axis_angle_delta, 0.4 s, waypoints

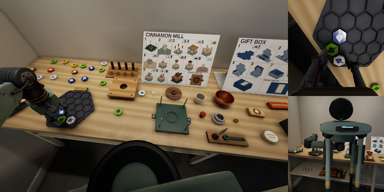R 553 332 54, 0 0 -100, 71 -71 0, 50. Base. Head -10 52. Camera 230 -13 541, 61 -11 -79, -17 -98 0

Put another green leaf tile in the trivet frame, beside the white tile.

position: 0.2 -15.4 1.3; rotation: -0.04 0.00 -1.00 9.6
base: 0.0 0.0 0.0
